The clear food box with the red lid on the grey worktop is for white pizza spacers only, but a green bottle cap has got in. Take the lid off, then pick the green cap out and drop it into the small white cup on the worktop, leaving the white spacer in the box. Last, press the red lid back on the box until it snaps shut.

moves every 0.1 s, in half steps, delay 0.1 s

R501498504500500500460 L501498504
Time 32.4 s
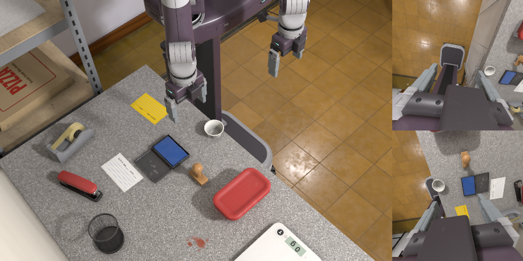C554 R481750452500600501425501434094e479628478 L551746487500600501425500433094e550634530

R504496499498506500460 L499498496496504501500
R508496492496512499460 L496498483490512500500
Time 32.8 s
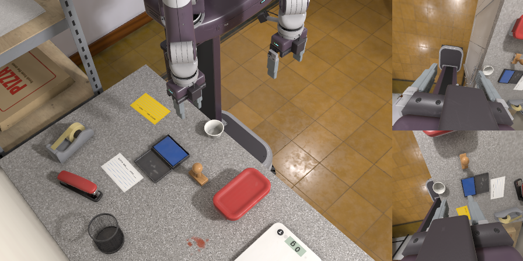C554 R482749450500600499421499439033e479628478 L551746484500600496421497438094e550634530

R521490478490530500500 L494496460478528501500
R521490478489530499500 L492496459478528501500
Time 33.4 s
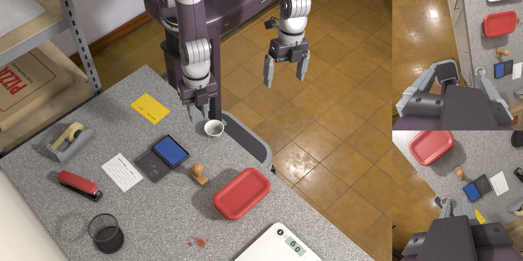C554 R489747442498599488405494470026e484628480 L548746470493596473406484469094e550635528

R522490480492530500500 L492494461478526501500
R521490478491530498500 L492494461478526501500
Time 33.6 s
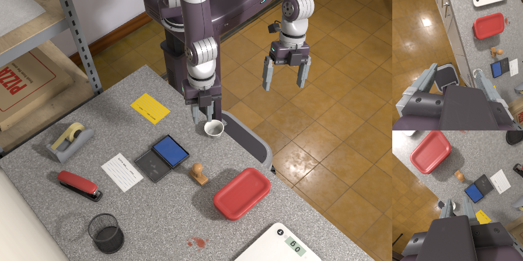C554 R491746439495599485402492482026e485628481 L547746465488593466404481481094e551637528

R519492479489532499500 L490494459476528502500
R520492481489532499500 L490494459476528502500
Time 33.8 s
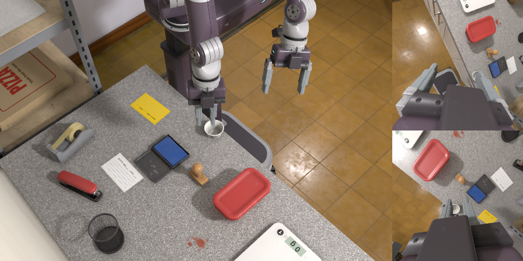C554 R494745436493598481400492497026e488629481 L546746459483589458402479496094e552641528

R522490480489530499500 L490492461476528502500
R521490478490530500500 L490492461476528502500
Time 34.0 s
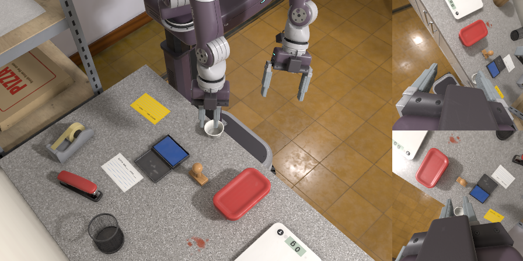C554 R496744433491597478401493509026e489630482 L545745454478585452403479508094e553645529

R521490478490530500500 L488494462478528501500
R520490481491530498500 L488494462478528501500
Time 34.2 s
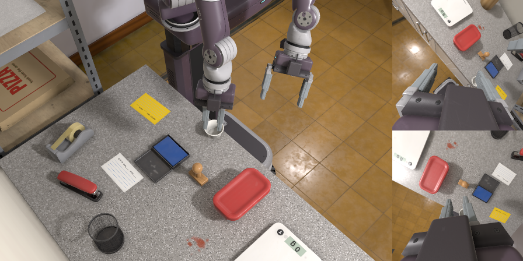C554 R499743430487596476403493521026e491632482 L544745449472581448404480521094e554650529

R519490479491530498500 L490492461476528504500
R519490479490530500500 L488492462476528504500
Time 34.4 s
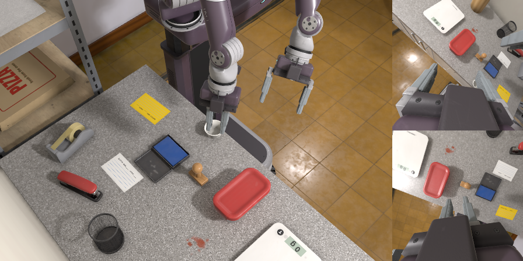C554 R501743428486596475405494530026e492632482 L543745446467577446406481530094e555652528

R518490481490530500500 L489494464478528501500
R518490481490530500500 L489494464478528501500
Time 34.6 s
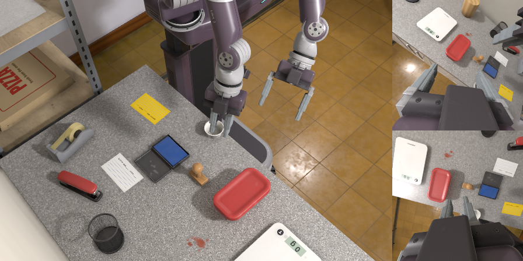C554 R503742425482594472410495544026e494634481 L541744440459571443412484544094e557658526

R519490479490530500500 L489492464476528504500
R519492479490532500500 L489494464476528504500
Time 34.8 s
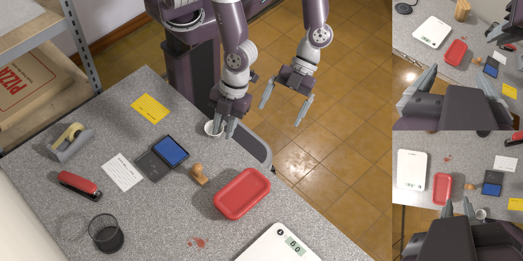C554 R505741422478593471416497555026e496635480 L540744436452566442417488555094e558663523

R520492481490530500500 L489494464476528504500
R518490481489528499500 L489494466478528501500
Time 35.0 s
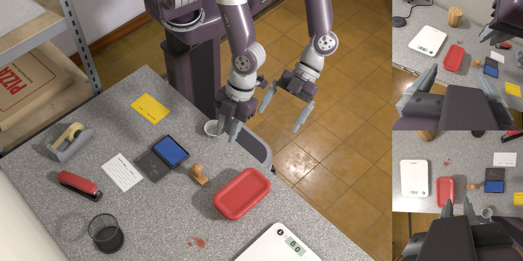C554 R508740420474592471424499565026e499637479 L539743431445560442424492564094e560668520

R515490486491524498500 L491494471480524501500
R512494491494520500500 L493494479484518502500
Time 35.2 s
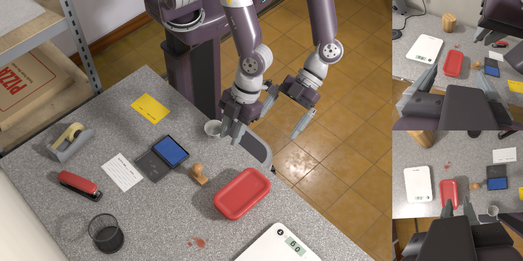C554 R509739418472591470429502570026e499638478 L538743428441557443429496570094e561671519

R507494494496512501500 L495494489488512503500
hold
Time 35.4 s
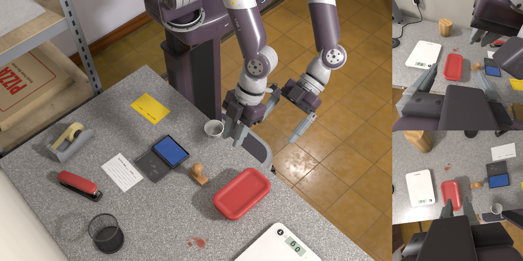C554 R510739417470591470434503575026e501639478 L537743426437554445434499575094e562674516

hold
hold
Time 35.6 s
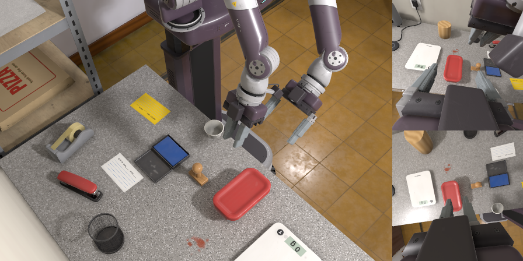C554 R510739417470591470435503576026e501639477 L537743425436553444435500576094e562676516

hold
hold
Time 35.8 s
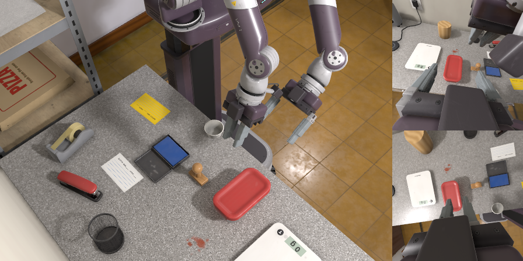C554 R510739417470591470434503575026e501639477 L537743426436553444434500576094e562676516

R501498504
R501496506 L501496504
hold
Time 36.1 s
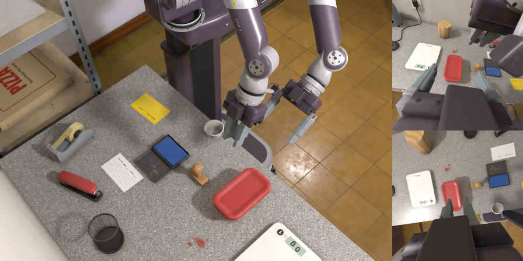C554 R510739417470591470434503575026e501639477 L537743426436553444434500576094e562676516

hold
hold
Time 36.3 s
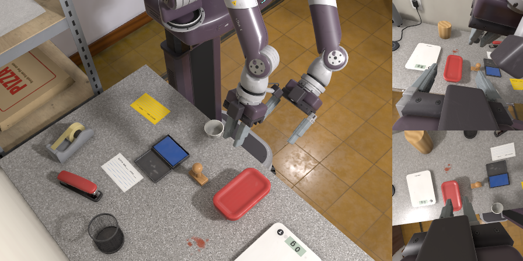C554 R510738417470591470434503575026e501639478 L537742426436553444434500575094e562676516

hold
R500502502 L499500504
R500510502e501512498 L499510504e500508498
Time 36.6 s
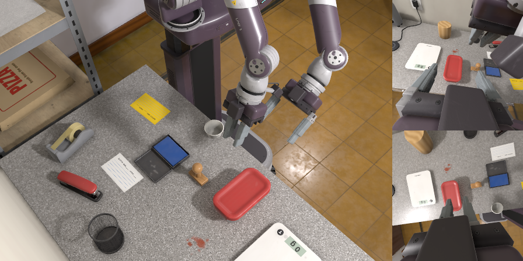C554 R510738417470591470434503575026e501639478 L537742426436553444434500576094e562676516

R499522504e501524498 L501522504e501522496
R499534504e501532498 L501534504e501534498
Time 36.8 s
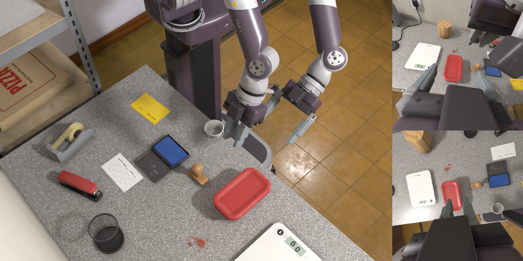C554 R510740417470591470434503575026e501642477 L537744426436553444434500575094e562678516

R501540504e503538495 L501540504e501540498
R501536504e503536495 L500538502e500538498
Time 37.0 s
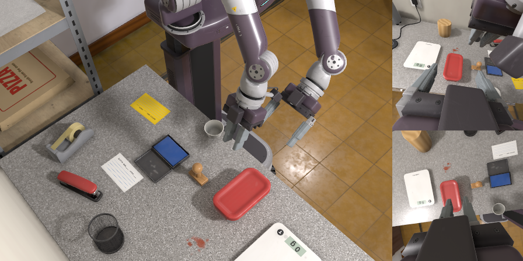C554 R510745417470591470434503575026e502646477 L537749426436553444434500576094e562682516

R500526502e501530498 L500528502e500532498
R499524504e500528500 L499524504e500528500
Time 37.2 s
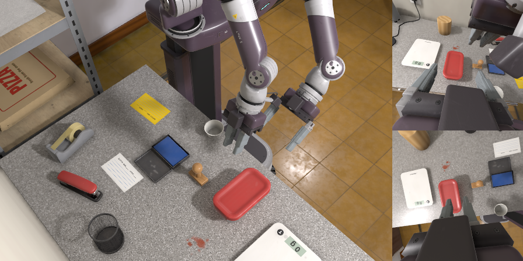C554 R510749417470591470434503575026e502649477 L537753426436553444434500575094e562686515

R499526504e500530500 L499524504e500528500
R501528504e502532500 L499526504e500532500
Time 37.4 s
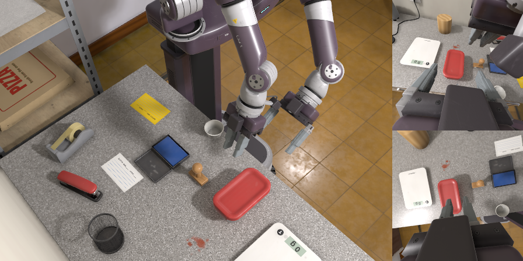C554 R510752417470591470434503575026e502652477 L537756426436553444434500576094e562689515

R500530502e501532498 L501530504e500534500
R500528502e500530498 L500530502e500532498
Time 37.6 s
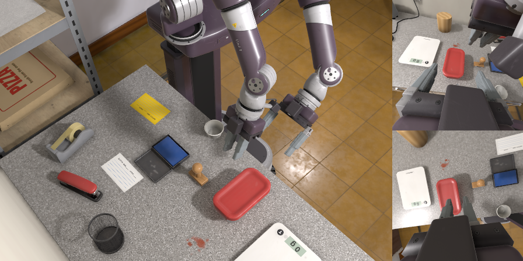C554 R510755417470591470434503575026e502654477 L537758426436553444434500575094e562691516

R500526502e500530500 L500526502e500530498
R499524504e500530502 L501524504e500528500
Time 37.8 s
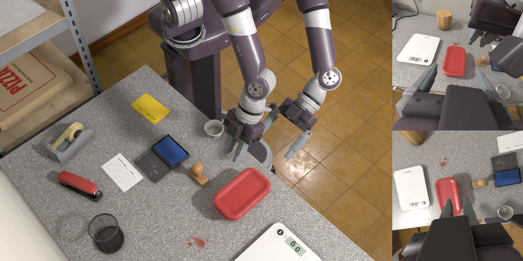C554 R510758417470591470434503575026e502658476 L537762426436553444434500575094e562694515

R499526504e500530500 L501528504e500532500
R501526504e501530498 L499526504e500532500
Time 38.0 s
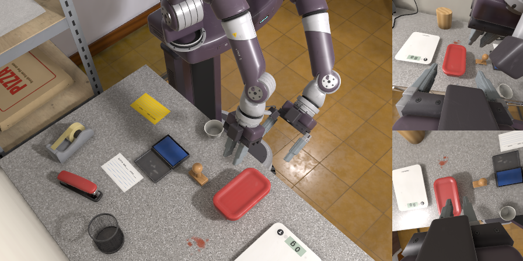C554 R510761417470591470434503575026e502661477 L537765426436553444434500575094e562697515

R500526502e502530500 L499526504e500528500
R500528502e500530500 L500528502e500530498
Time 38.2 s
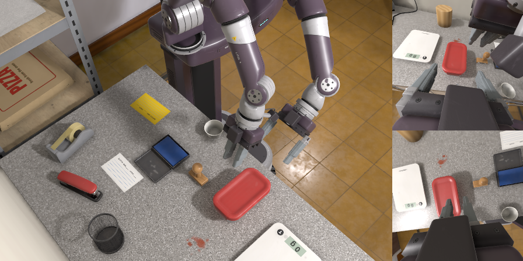C554 R510765417470591470434503575026e502664477 L537768426436553444434500576094e562701516

R501528504e502530500 L500528502e500532498
R501528504e501530498 L501528504e500532500
